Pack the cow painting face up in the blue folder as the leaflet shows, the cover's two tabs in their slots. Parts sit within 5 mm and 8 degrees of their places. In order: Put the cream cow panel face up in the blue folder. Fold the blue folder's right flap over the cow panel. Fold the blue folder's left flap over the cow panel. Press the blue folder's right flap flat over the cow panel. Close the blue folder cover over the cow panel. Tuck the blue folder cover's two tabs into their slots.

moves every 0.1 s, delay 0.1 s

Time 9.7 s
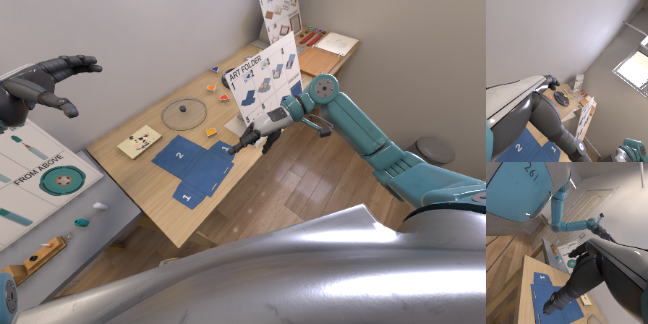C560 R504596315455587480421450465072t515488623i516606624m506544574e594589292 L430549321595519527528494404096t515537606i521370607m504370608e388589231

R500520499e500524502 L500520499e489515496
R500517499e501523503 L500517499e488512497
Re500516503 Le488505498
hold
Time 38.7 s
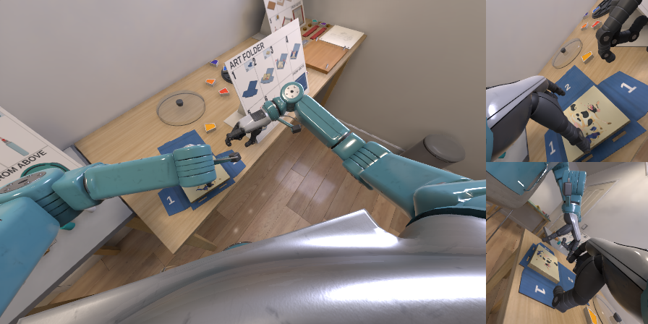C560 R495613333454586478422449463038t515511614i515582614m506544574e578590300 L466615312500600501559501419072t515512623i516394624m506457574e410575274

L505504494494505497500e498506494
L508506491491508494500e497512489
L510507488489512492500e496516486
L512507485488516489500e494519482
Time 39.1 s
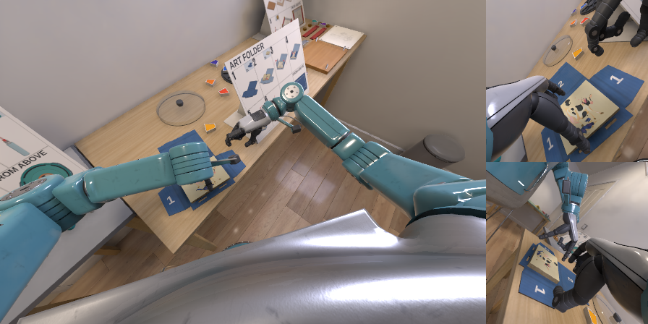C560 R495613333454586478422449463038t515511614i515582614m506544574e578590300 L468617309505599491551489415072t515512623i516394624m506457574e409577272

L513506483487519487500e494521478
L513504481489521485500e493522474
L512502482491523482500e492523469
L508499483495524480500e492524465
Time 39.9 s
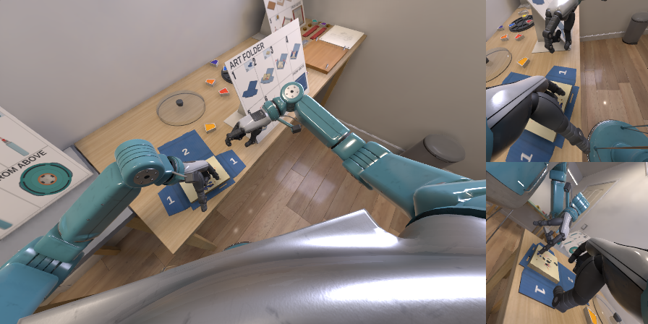C560 R495613333454586478422449463038t515511614i515582614m506544574e578590300 L475617294533586462478468408072t515512623i516394624m506457574e403595248

L480489495519516484500e492511452
L475489497522513488500e493507452
L471490498525510492500e493503452
L467490498526508495500e493499454
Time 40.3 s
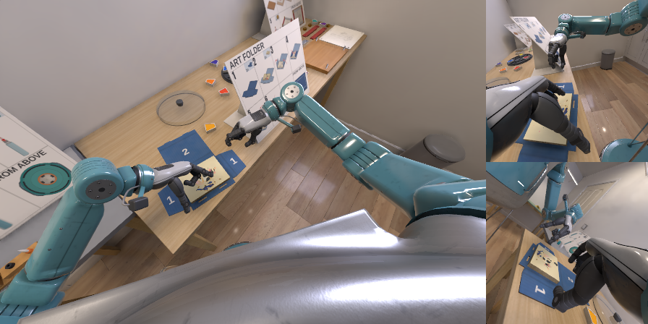C560 R495613333454586478422449463038t515511614i515582614m506544574e578590300 L467612293545587479455502411072t515512623i516394624m506457574e400600228

L465489498526506499500e494496457
L466489499525503502500e495494461
L468489499524502504500e495492465
L469490498521501506500e495491470
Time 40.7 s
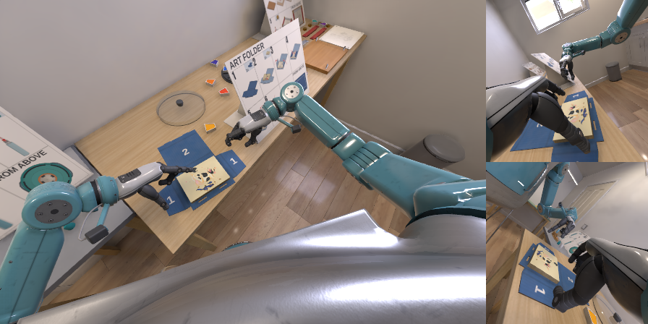C560 R495613333454586478422449463038t515511614i515582614m506544574e578590300 L453607294545589509449534421072t515512623i516394624m506457574e397598210

L472490498518500507500
L477491499516500507500
L482492499512500506500
L487494499508500505500
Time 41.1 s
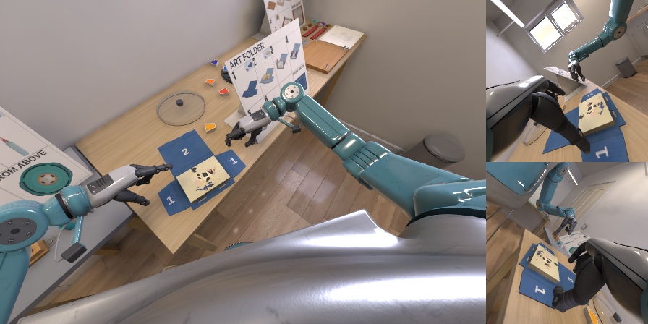C560 R495613333454586478422449463038t515511614i515582614m506544574e578590300 L441603294537587532444548432072t515512623i516394624m506457574e395594198

L492497500505500503500
L497499500
L499500500
hold
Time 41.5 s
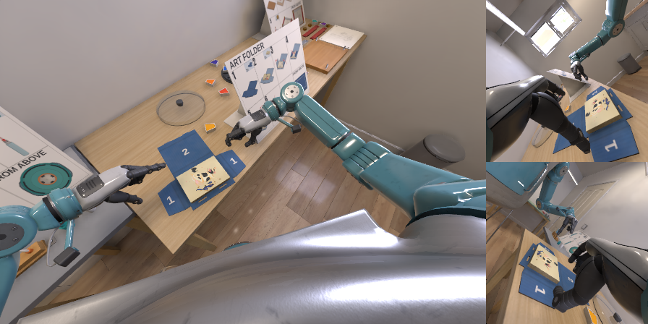C560 R495613333454586478422449463038t515511614i515582614m506544574e578590300 L438601294534587537443550435072t515512623i516394624m506457574e395593195

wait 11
R499503500 L500504500t500494502i499509502
R497505500 L500509500t500488502i499515502
R496508500500501499500 L500514500t500486502i500516498
R495509500 L500516500t500490500i500512493
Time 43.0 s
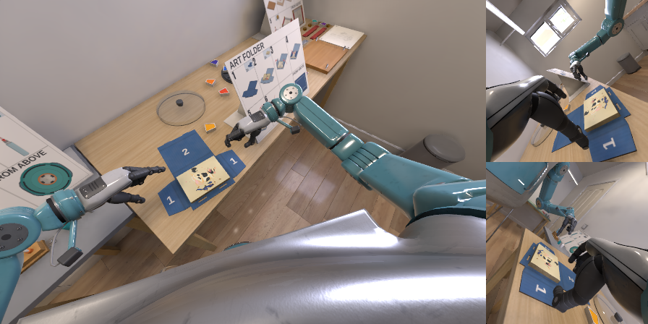C560 R495614333454586478422449463038t515511614i515582614m506544574e577590300 L438604294534587537443550435058t515505624i515406626m506457574e395593195

R495510499 L500518500500500501500
R494509499 L500518500i500504492
R495510500 L499518500t500500497
R495510500501500500500 L500517500t500496494
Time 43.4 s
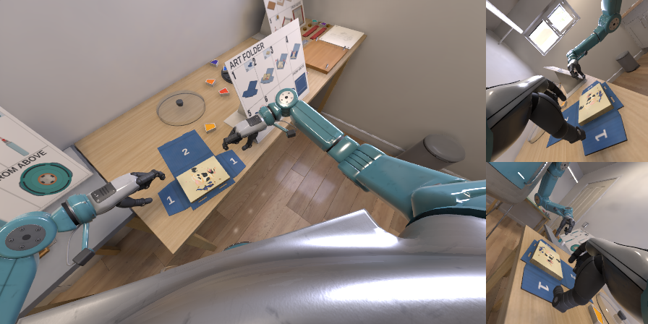C560 R492618333455587479421450464038t515511614i515582614m506544574e575591300 L438611294533587537442550435044t515496625i515417616m506457574e398594193

R496510500 L500517500t500495492
R496510500 L500517500t500496493
R497511499500501500500 L500518500t500497496i500501500
R498511499 L500518500t500497501i500504499m500500499
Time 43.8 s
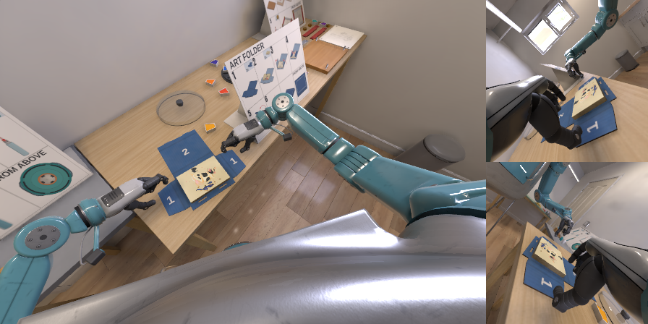C560 R491622333455587479421450464038t515511614i515582614m506544574e573592299 L438619294533587537442550435039t515491617i515417614m506457574e400596192

R499511500 L500517501t500500499i500499500m500499500
R499511500 L501517501t500500497i500499500m500499500
R500510500 L501515501m500500501
R500508500 L500512500
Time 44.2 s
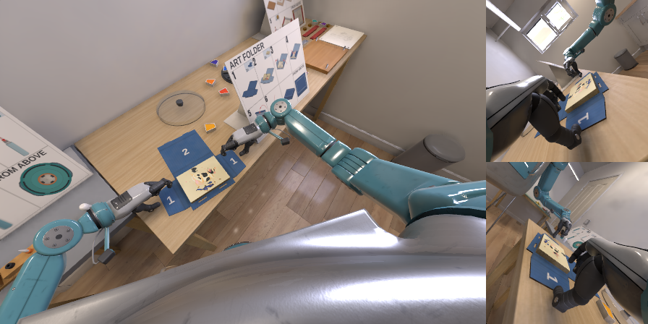C560 R490627332454587480421450464038t515511614i515582614m506544574e572593298 L438626294533587537442550435037t515489615i515418614m506456574e402597192

R500505500 L500509500
R499504500 L500506500
L500504500
hold
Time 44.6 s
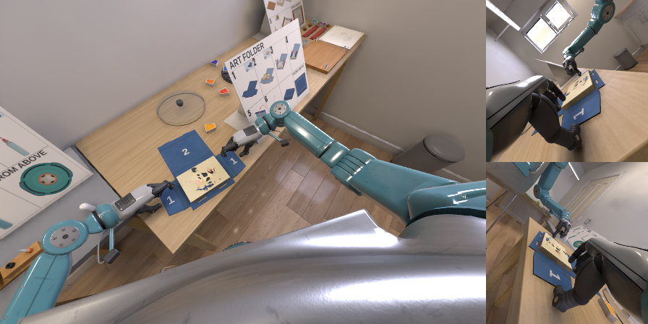C560 R490629333454587480421450464037t515512613i515582614m506544574e571594298 L438629295533587537442550435036t515488613i515418614m506456575e403598192

hold
L501503501501500500500
Lt500502501
Rt499498500
R498502498 L502502502500500499500t500503501
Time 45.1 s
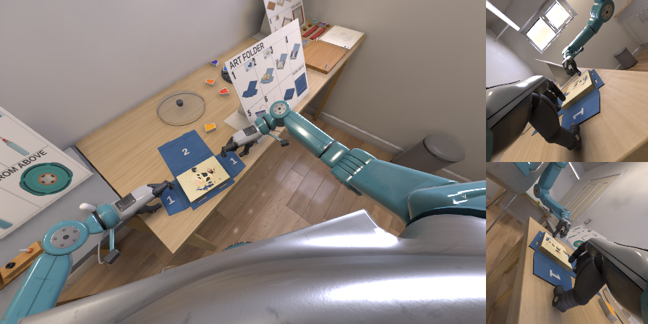C560 R490629333455587480421451464037t515512613i515582614m506544574e571594298 L438629295532587538442549435036t515488613i515418614m506456575e403598192

R496503496 L504502504
R494502495 L507502505
R492502495t500499501 L508501506t501502501
R493501495 L506500505
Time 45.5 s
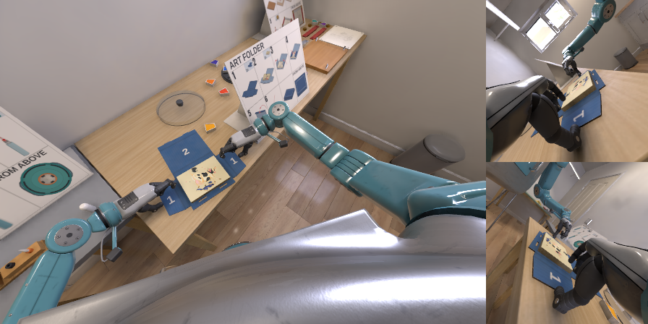C560 R489629332455587480421451464039t514510613i515582614m506544574e571594298 L440628296532587537442549435038t514490613i515418614m506456575e404599193

R494499496t501500501 L505499504
R495498496t501502501 L505498503t502497500
R495495496t502503500 L505495502
R495493496t502505500 L505492502t502495499
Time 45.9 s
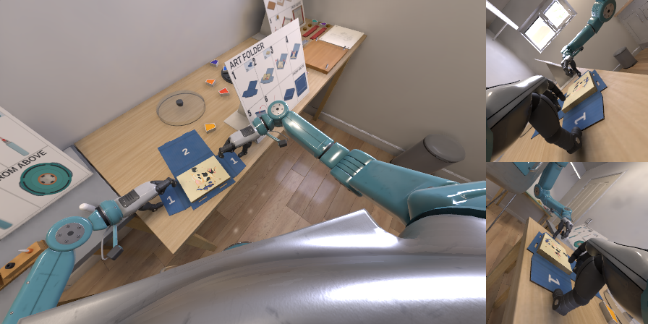C560 R488628331456587481420452464042t514506615i515582614m506544574e571594298 L440628296532587537442548435042t514494615i515418614m506456575e404599194

R494490496t502506499 L505490503t502493498
R493490495t502508498 L506490504t502492498
R492490494 L507490505t502491497
R492492493t502510497 L508491505t502490497
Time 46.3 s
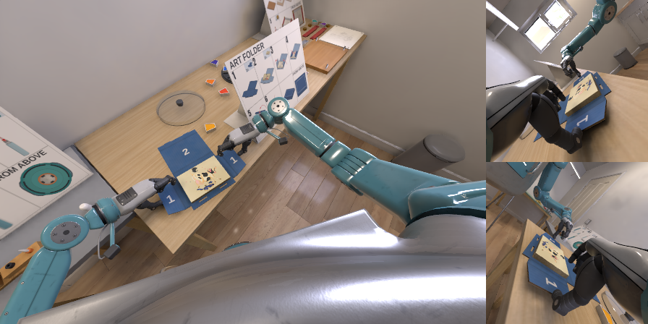C560 R488624331456588481420452464043t514505615i515582614m506544574e572594298 L441624297531588537441548435042t515494615i515418614m506456575e403598195

R491495493t503511496 L508493505t502489497
R493500494t503511496 L507498504
R495505496 L504504502t502492498
R499509499t502505499 L500509500
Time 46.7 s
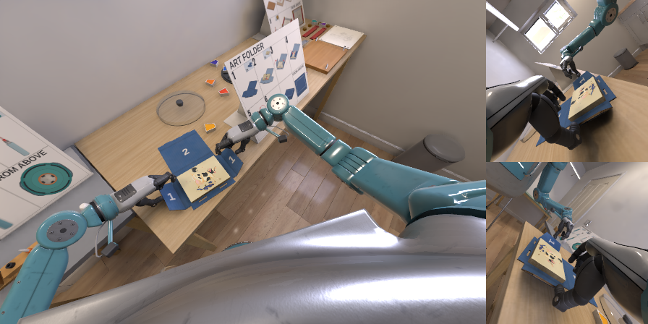C560 R487621330456588481420452463034t515515611i515582614m506544574e572593299 L442621297532587537441548435034t515486611i515418614m506456575e402598196

R501511500t501501501 L498510499
R502510501 L497508498t501499501
R503506502t501501502 L496505497t501498502
R503502502t502502502 L496502497t501498502
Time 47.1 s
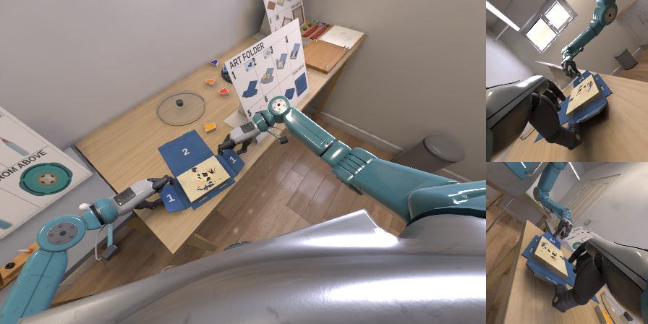C560 R488624331455587480421451464035t515513611i515582614m506544574e572593298 L440624296532587537442549435035t515487611i515418614m506456575e402598194

Rt501501502 Lt501499502
Rt501499502 Lt500501502
Rt499497501 Lt499503501
Rt499497500 Lt499504500
R501500500501499500500t499495503i500503504 L500499500
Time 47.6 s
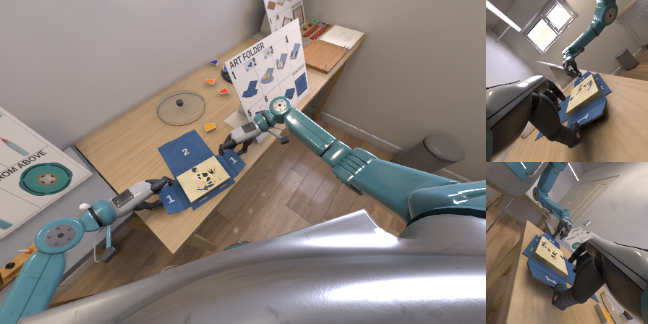C560 R489624332454587480421450464035t517513614i515582614m506544574e572593298 L440624295533587538442550435034t516486614i515418614m506456575e402597193

R505499498507498503500t499493509i500505511 L503492501e502502501
R509498495513496506500t500492510i501505510 L508485504
R512498493516495508500i501502505 L522484512
R511500493516495508500t502498502i500503501 L536488520
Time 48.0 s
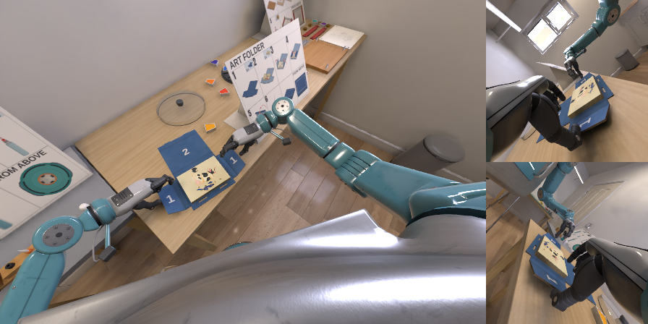C560 R491623331452586486424451457046t515505621i515589624m506544574e575594296 L441621296533587538442550435037t515489613i515418614m506456575e403598194

R509502491516495509500t502499501 L543496526
R508504490516495509500t501498500 L543505527e532522531
R508505489515495509500t499498500 L535512522
R507505489515495510500t498499500e514504484 L525516516
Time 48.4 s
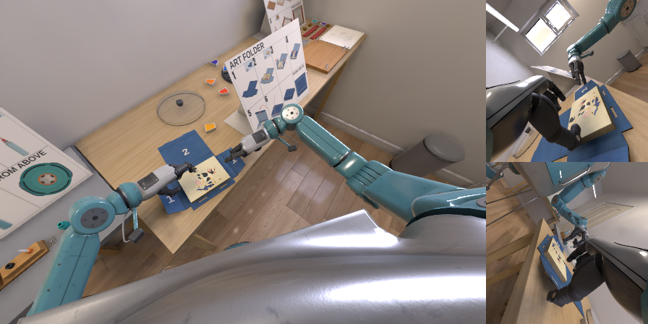C560 R494624328441581503434454441050t517502624i515591625m506544574e581597290 L457619306533587537442550435037t515489613i515418614m506456575e411606206

R506506488515495510500 L514518509
R505507488515495510500 L507517504
R504507488515495510500 L502513501
R501506488514495510500 L500514500
